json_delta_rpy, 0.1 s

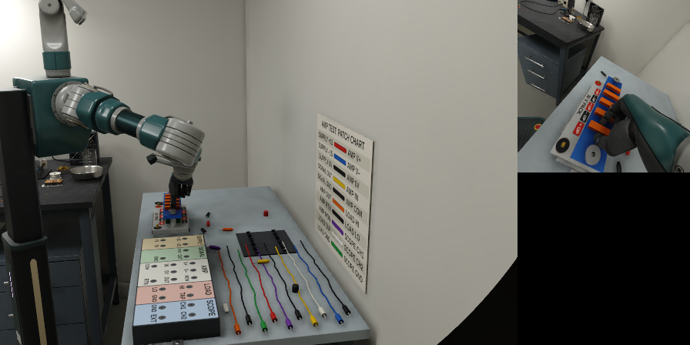R 344 -115 87, -16 9 -98, 50 86 0, 8, tips 16 31 124, 16 62 125, 7 45 63, -10 43 56, -22 42 51. Base. Camera -447 -1554 627, 61 75 -26, 78 -63 -1

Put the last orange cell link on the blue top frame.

{"arm": {"position": {"x": 0.1, "y": -0.1, "z": 4.0}, "grip": 0.11, "thumb": {"thumb_x": 0.0, "thumb_y": -1.0, "thumb_z": -0.1}, "index": {"index_x": -0.9, "index_y": 0.9, "index_z": -0.1}}}
